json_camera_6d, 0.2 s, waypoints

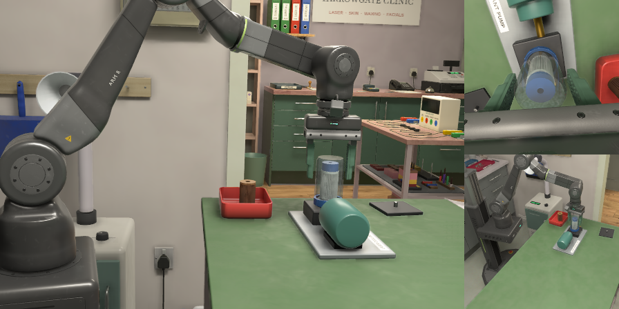R 203 38 1107, -3 98 19, -100 -3 2, 69. Camera 352, 3 -98 -19
{"arm": {"position": [0.203, 0.038, 1.107], "rotation": [-0.027, 0.185, -0.982, -0.999, -0.032, 0.021], "gripper": 0.069}}

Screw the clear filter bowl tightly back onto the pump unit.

{"arm": {"position": [0.203, 0.038, 1.106], "rotation": [0.444, 0.180, -0.878, -0.895, 0.059, -0.441], "gripper": 0.069}}
